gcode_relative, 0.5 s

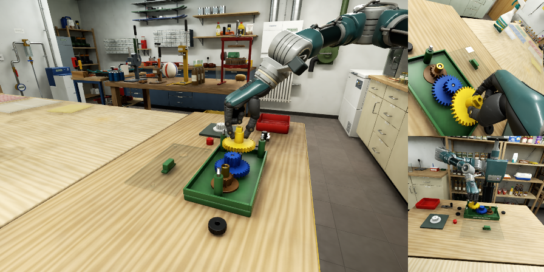R 490 -165 95, 0 0 -100, 92 39 0, 7, tips 14 32 124, 15 63 126, 6 44 70, -10 40 61, -21 40 55. Base. Camera 383 331 290, 35 -86 -37, -93 -38 -1

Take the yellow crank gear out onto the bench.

G91 G1 X0.5 Y11.3 Z57.1 A0.0 B0.0 C0.0 S0.0
M100 (thumb) -0.4 -9.8 3.9
M100 (index) -2.2 8.0 3.9
M100 (middle) 0.2 0.3 -5.2
M100 (ring) 0.1 0.9 -3.1
M100 (little) -0.7 0.5 -2.5
